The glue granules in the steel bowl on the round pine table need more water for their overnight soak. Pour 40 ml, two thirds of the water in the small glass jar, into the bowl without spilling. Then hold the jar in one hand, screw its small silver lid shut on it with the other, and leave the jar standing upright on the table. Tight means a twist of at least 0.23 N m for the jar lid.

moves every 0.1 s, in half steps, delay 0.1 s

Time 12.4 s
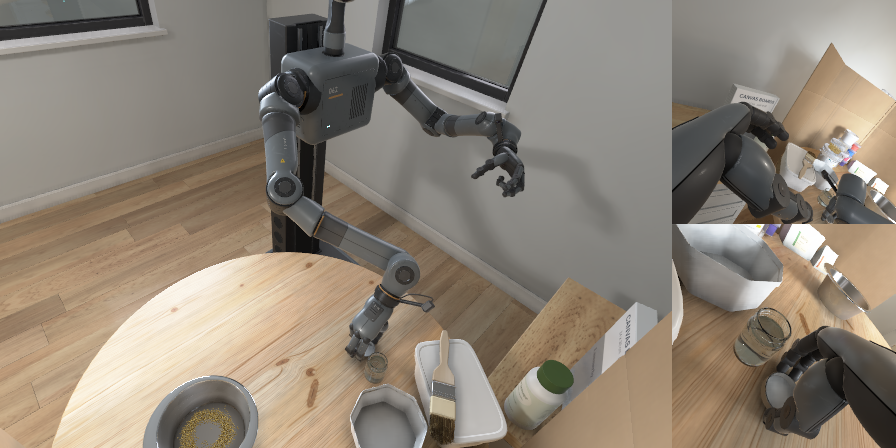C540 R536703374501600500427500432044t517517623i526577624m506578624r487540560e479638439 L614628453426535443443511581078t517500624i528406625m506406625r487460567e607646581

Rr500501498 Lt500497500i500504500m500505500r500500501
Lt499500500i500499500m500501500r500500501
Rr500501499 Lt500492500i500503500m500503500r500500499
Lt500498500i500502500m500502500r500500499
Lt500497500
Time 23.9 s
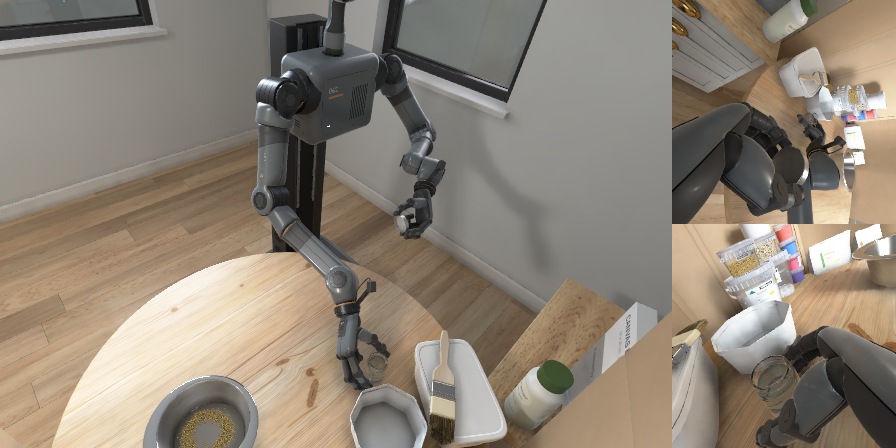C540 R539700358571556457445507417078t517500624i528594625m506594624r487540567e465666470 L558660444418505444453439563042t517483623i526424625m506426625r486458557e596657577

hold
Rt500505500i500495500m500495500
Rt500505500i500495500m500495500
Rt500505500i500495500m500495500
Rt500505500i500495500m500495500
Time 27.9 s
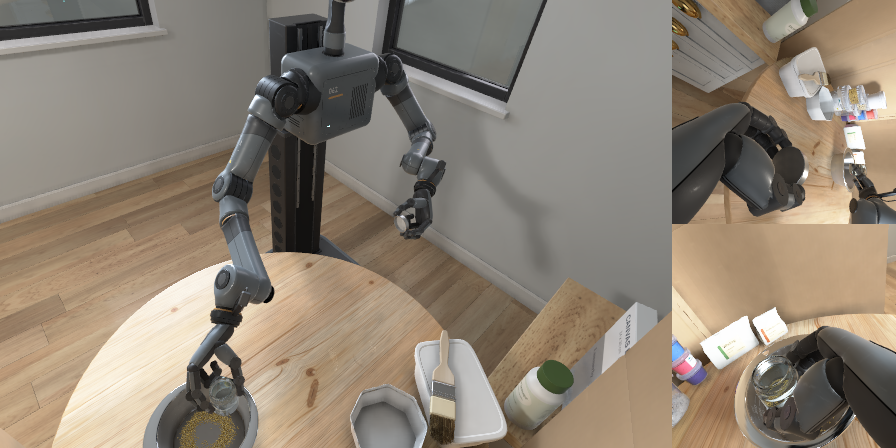C540 R458678328547556431415507448042t517517623i526574625m506576625r487542557e439655463 L558660444418505444453439563042t517483623i526424625m506426625r486458557e596657577

R464496488500506500500e493488490
R480498494
R491500500499502503500
Lt501475495m500513495
hold
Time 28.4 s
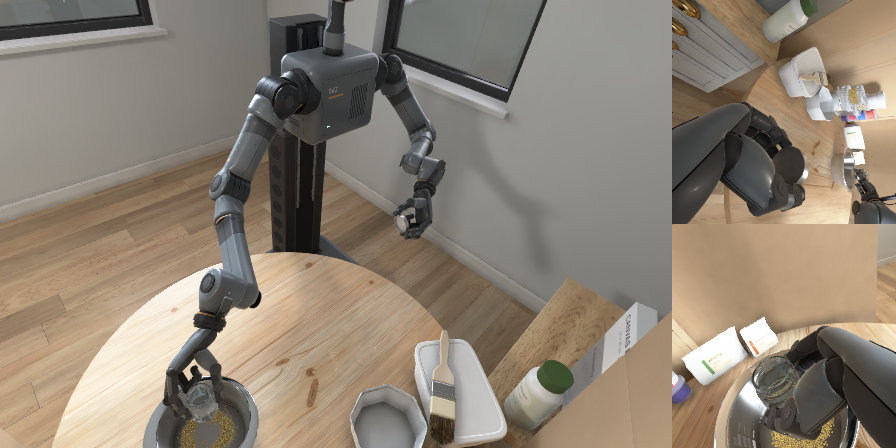C540 R451678326543556429413507452042t516517623i526573625m506576625r486543557e438653461 L558660444418505444453439563042t517483623i526424625m506426625r486458557e596657577

hold
R500498500
hold
R500498500501500502500 L501500502497502497500
R498498501501500508500 L501500502493502494500
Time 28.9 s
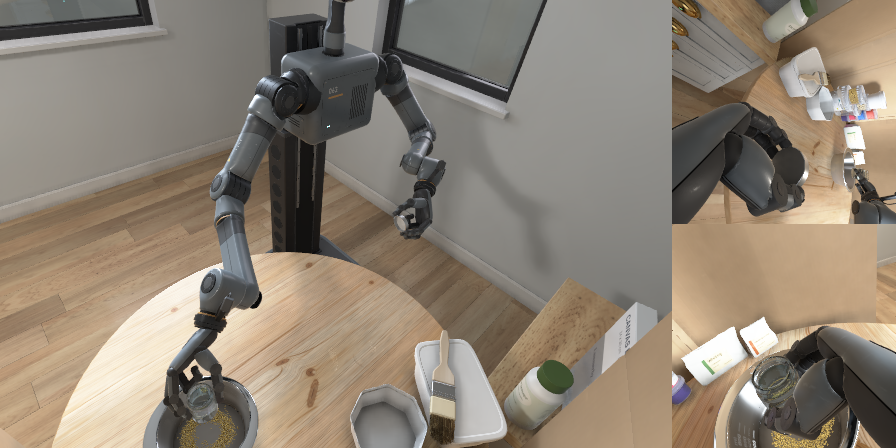C540 R451678326543556429413506452042t516517623i526573625m506576625r486543557e439653461 L558660444418505444453439564042t516484623i526425625m506427624r486458557e596657577

R496498502503500516500 L502498504490502487500
R495500502505500522500 L502498505485504482500
R495500502506500528500 L502498505479506479500
R495502502506500532500 L503498507477506478500t504474495
R494502501507500534500 L505496506478506475500
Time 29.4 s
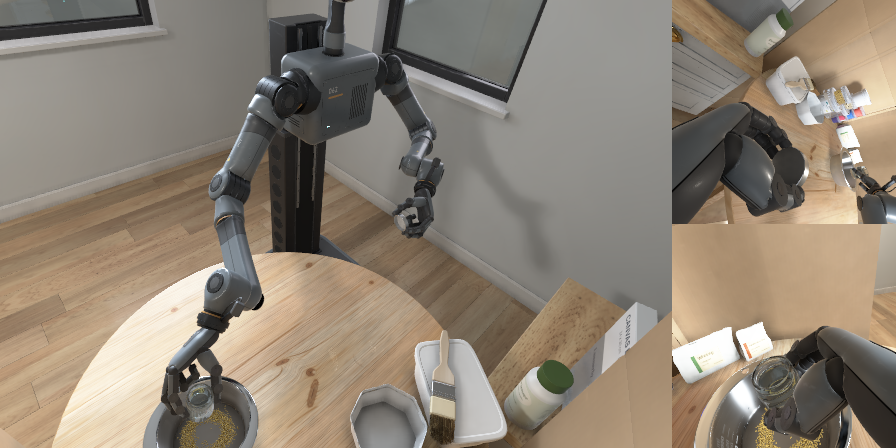C540 R449679326531566432413491452042t516517623i526573625m506576625r486543557e438651459 L559660445416510446448456573042t516484623i526425625m506427624r486458557e597657579

R496500502507500534500 L505496506478508475500
R496500502507500534500 L504496505476510476500
R496502502507500534500 L505498506476510476500
R498502501507500534500e501488487 L503496507478512475500
R498500501507500534500 L502496505478514475500
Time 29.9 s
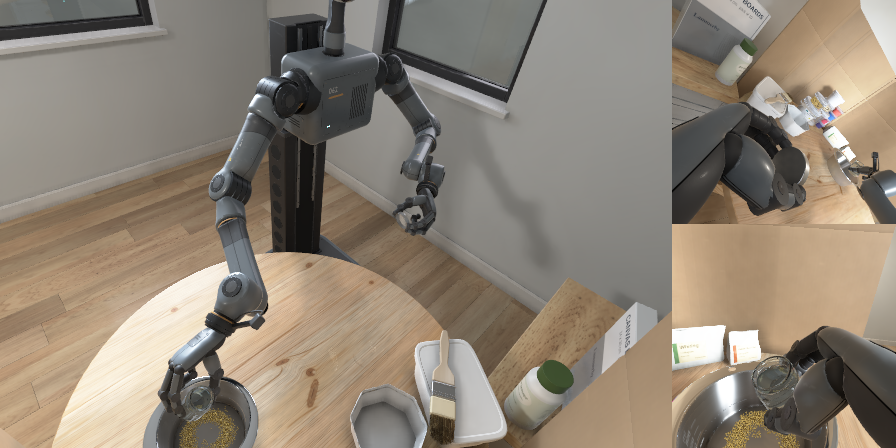C540 R447681326507577437420466451042t516516623i526573625m506576625r486543557e440650456 L560660447415519450447486584042t518484624i526425625m506427624r486458557e600653581

R498500501506500532500 L502496505478514475500
R500502500506498528500 L504496505480514476500
R500502500504498524500 L502496505480514476500
R501502502505500522500 L502496505480516476500t501474494
R501502502504500518500 L502496505482516475500
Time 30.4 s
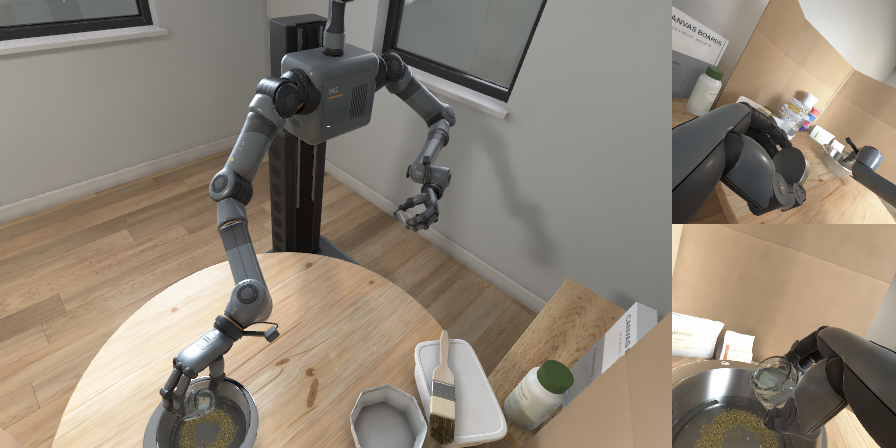C540 R446681327485579441432448448042t516516623i526573625m506576625r486543557e441647453 L561659449415529457460516590042t518484624i526425625m506427624r486458557e610642579

R502500499503500516500 L504496505482516475500
R500500500503500516500 L502496505482518475500
R501500502504500518500 L504496505484520474500
R503500501504500518500 L502496505486520474500
R503500501503500516500 L502494505486520474500
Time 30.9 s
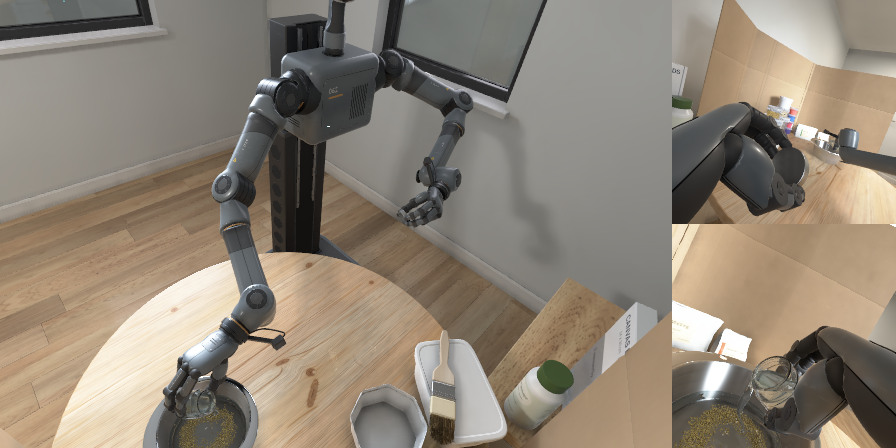C540 R446682327471577444442439446042t516516623i526573625m506576625r486543557e443647451 L562659450417544465482538591042t517484624i526425625m506427624r486458557e619625572

R503498501503500516500 L502494505487520475500
R503498501504500518500 L502496505488520475500
R502496499504500518500 L500496504488520473500
R502498499503500516500 L502496504488520473500
R503498501503500516500 L500494504490522474500
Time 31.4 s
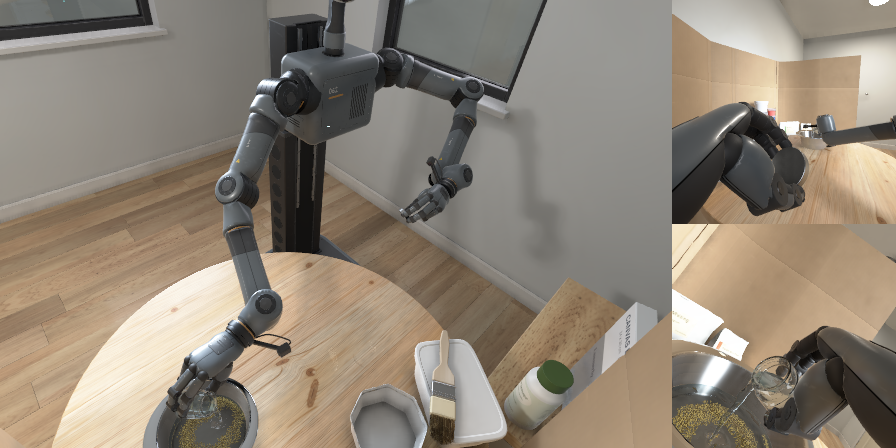C540 R446681327459573446453432444042t516516623i526573625m506576625r486543557e446646450 L563659452425560474510550586042t517484624i526425625m506427624r486458557e622612565

R504498500503500516500 L500494504492522473500
R504498498504500518500 L500496504494520472500
R504498500504500518500 L500496504494520472500
R503498501502500514500 L500494504494520472500
R503498501503500512500 L500496504496520471500
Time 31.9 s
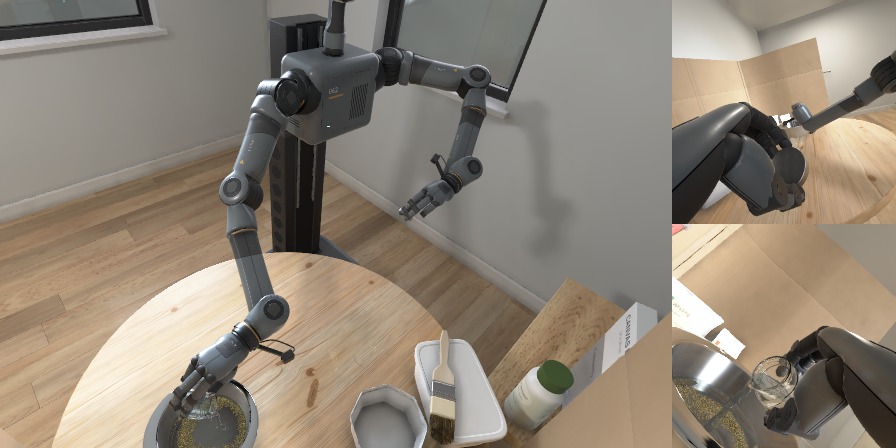C540 R447681326447567448464427442042t516516623i526573625m506576625r486543557e449646448 L564658454439577482540550577042t517484624i526425625m506427624r486458557e622600558

R500498500501500508500 L498496505498520470500
R500498500500500504500 L498496505499520470500
R500500500501500502500 L498496505500520471500
L498494505500518471500
R501498502498500496500 L498496505501518469500
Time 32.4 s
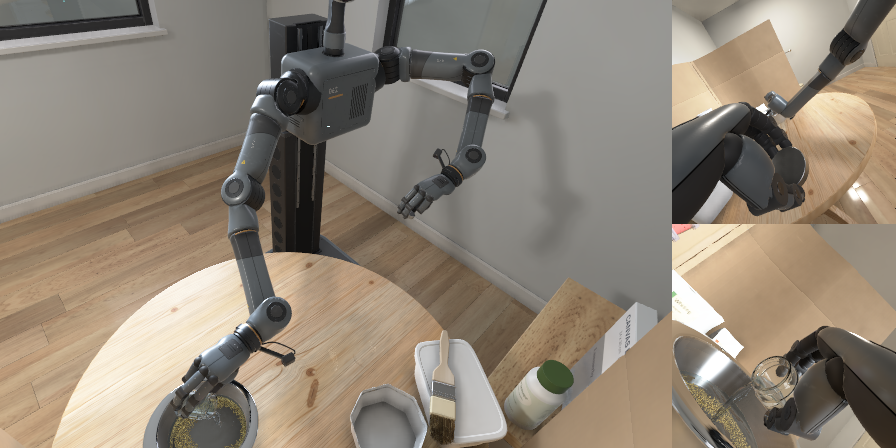C540 R446681326443565449468426441042t516516623i526573625m506576625r486543557e451645447 L564658455460591491566536566042t517484624i526425625m506427624r486458557e620586551

R499496503498500490500 L498496505503518468500
R496498502497500484500 L496496506504516470500
R496498500496500476500 L496498506504516470500
R495500502495500469500 L498498505505514472500t503474495m500512497
R496498502493500466500 L500498504504510474500
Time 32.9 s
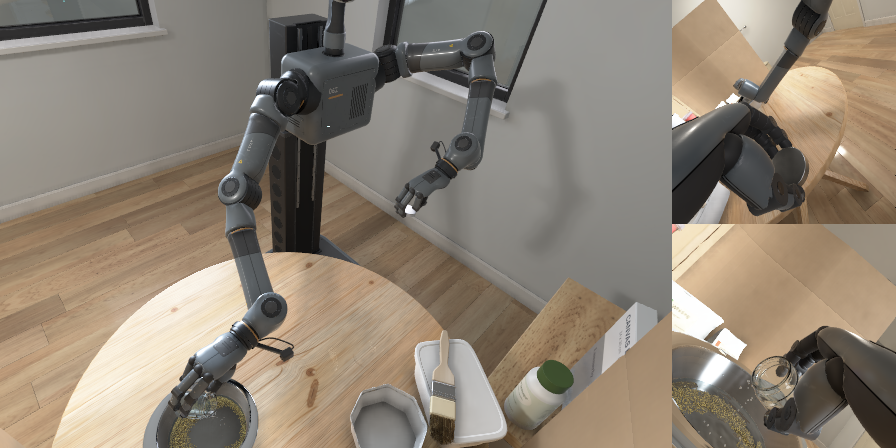C540 R446681326454571447457430443042t516516623i526573625m506576625r486543557e448646448 L565657457487599498583512555042t517484624i526425625m506427624r486458557e613572544

R495496502492500464500 L500498504502508481500
R496492502492500464500 L499498503501506488500
R496490502493500466500
R498486501492500464500e479500512 L500500500501500497500
R499482503492500464500e477500513
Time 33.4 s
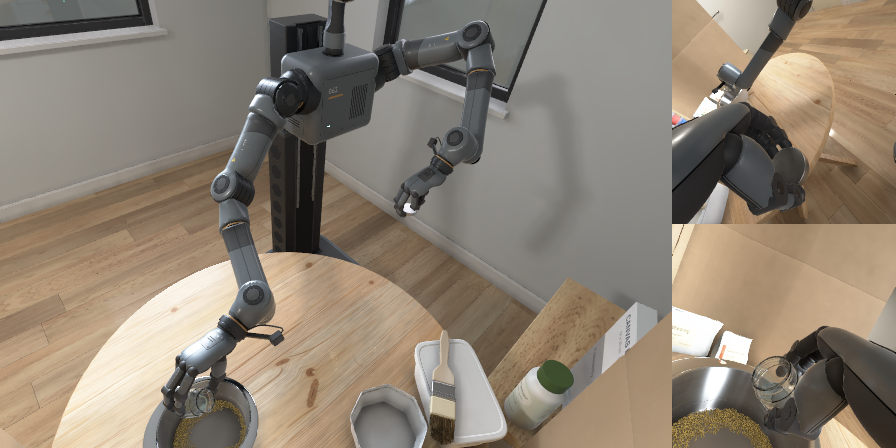C540 R446680327480579442436445447042t516516623i526573625m506576625r486543557e443647452 L565657457500600500587500550042t517484624i526425625m506426624r486458557e608565540

R502480505493500466500e481502515
R509484516493500466500e479510523
R521486526494498463500
R532492541495494465500
R541494552495492465500
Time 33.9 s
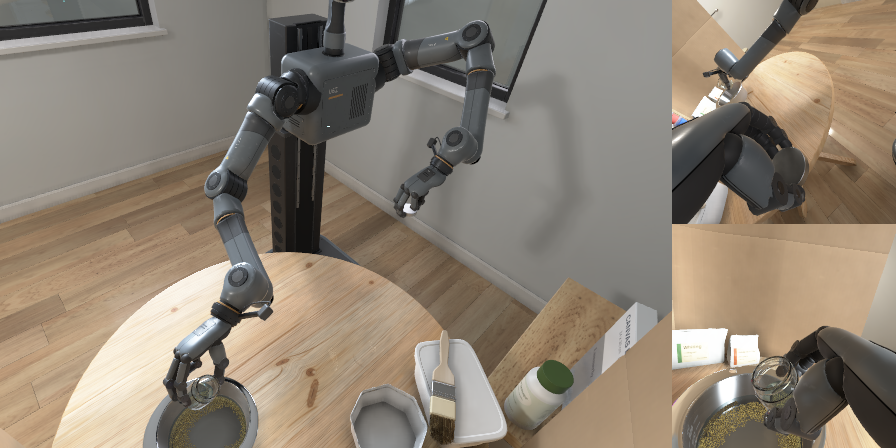C540 R450675331509577437421467449042t516516623i526573625m506576625r486543557e437649458 L565657457500600500586500550042t517484624i526425625m506426624r486458557e607564540

R545498561495492465500
R548498562495492465500e479524556
R548498562497492464500e482522557
R548500562497492464500e489524558
R544500557497492469500e494522553
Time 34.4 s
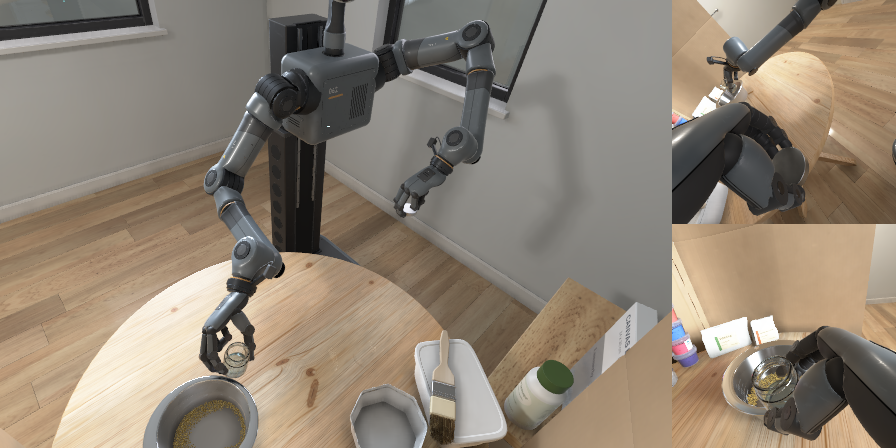C540 R463674346536568436418490444042t516516623i526573625m506576625r486543557e431656473 L565657457500600500586500550042t517484624i526425625m506426624r486458557e607564540

R539500548497492473500e497516547
R528498533498494481500
R516500521499496487500
R509500511
hold
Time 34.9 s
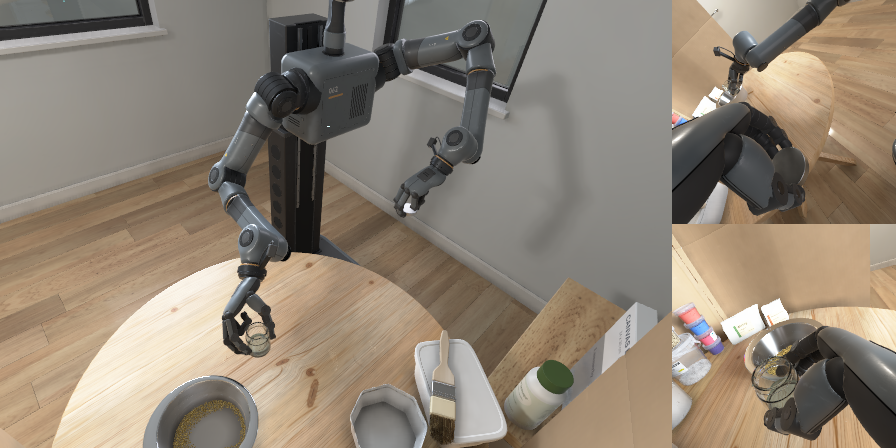C540 R472674357554556437421507439042t516516623i526573625m506576625r486543557e430660484 L565657457500600500586500550042t517484624i526425625m506426624r486458557e607564540

hold
hold
R507500510500496500500
R516500521500492500500
R530502537500486500500
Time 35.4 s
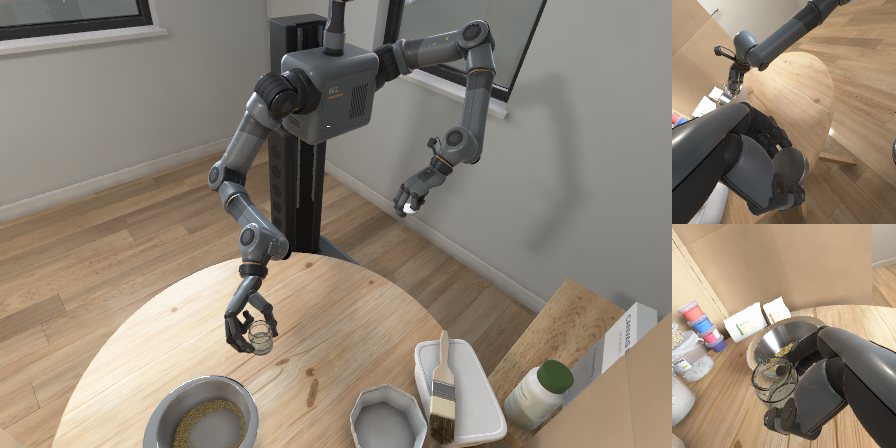C540 R474674359555556438423507437042t516516623i526573625m506576625r486543557e430661485 L565657457500600500586500550042t517484624i526425625m506426624r486458557e607564540

R544502553500478500500e476494529
R556502565500472500500e469488534
R562502573500470500500e470486536
R566502578499468498500e472484535
R566502578501468497500e471482528
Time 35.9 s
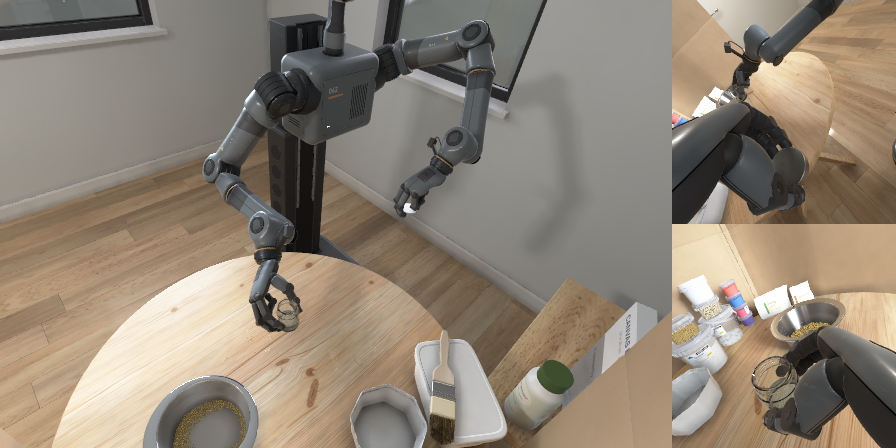C540 R488675376568556452439507421042t516516623i526573625m506576625r486543557e424659493 L565657457500600500586500550042t517484624i526425625m506426624r486458557e607564540

R566504578502468499500e473482523
R568504577500468500500e475482518
R568502577500466500500e476480511
R565502576500466500500e478480505
R566504578500468500500e480482500
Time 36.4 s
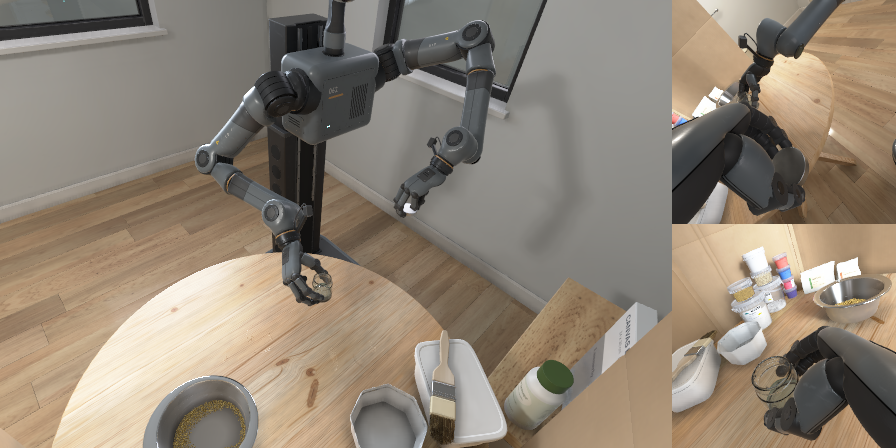C540 R505676396578556472463507408042t516516623i526573625m506576625r486543557e418654500 L565657457500600500586500550042t517484624i526425625m506426624r486458557e607564540

R568504577500468500500
R568504577502466499500
R567502575502466499500
R567502575500468500500e495490474
R569502574500468500500e499492468
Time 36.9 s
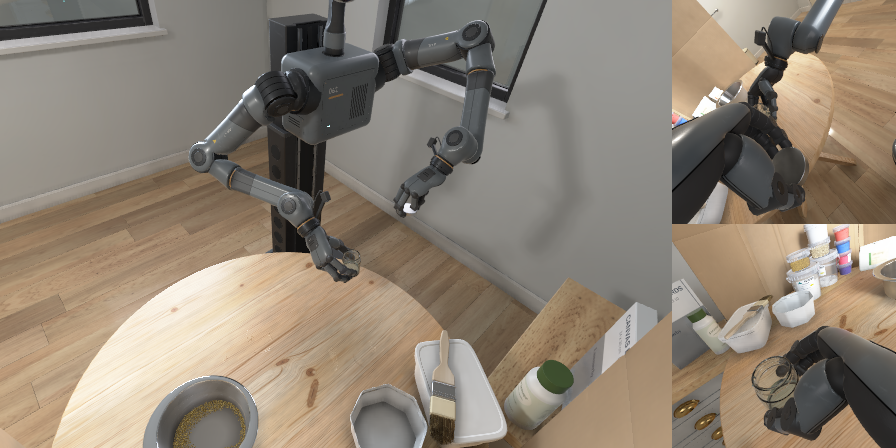C540 R526677421583556500495507400042t516516623i526573625m506576625r486543557e414651498 L565657457500600500586500550042t517484624i526425625m506426624r486458557e607564540

R570502576500468500500e502494462 Lt504474494
R570502576500468500500
R569504574500468500500
R570502572502468499500
R571502564502470499500
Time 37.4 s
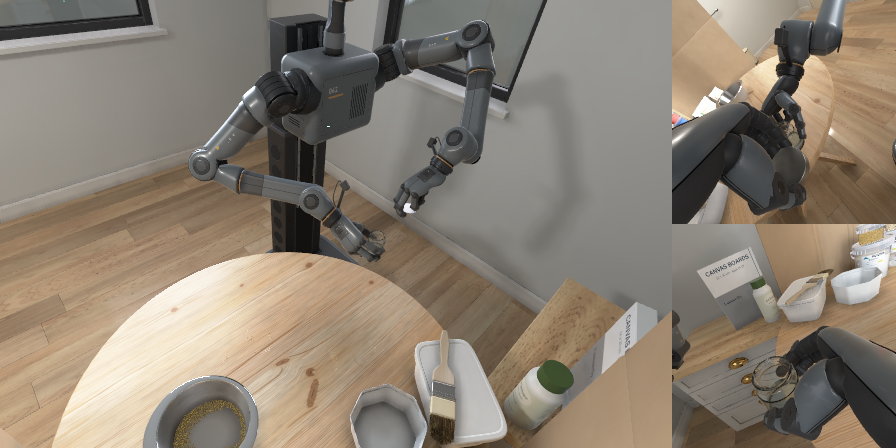C540 R545678443579556524525507403042t516516623i526573625m506576625r486543557e416651488 L565657457500600500586500550042t518484624i526425625m506427624r486458557e607564540

R571500555500472500500e540512442
R566500543500478500500e543512445
R556500532500484500500e542512457
R542498520500488500500
R527498512500492500500 Lt501475494
